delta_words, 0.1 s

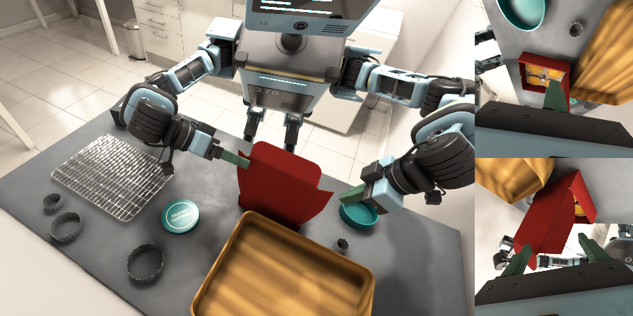R 19 433 381, 85 53 3, -37 56 74, 92. L 279 460 297, -38 90 21, -48 0 -88, 0. Base. Camera 628, 4 75 66, 100 -6 0

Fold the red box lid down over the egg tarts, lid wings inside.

R right 2 near 2 tipaway 0 L left 8 up 1 near 9 cw 1 B500500500
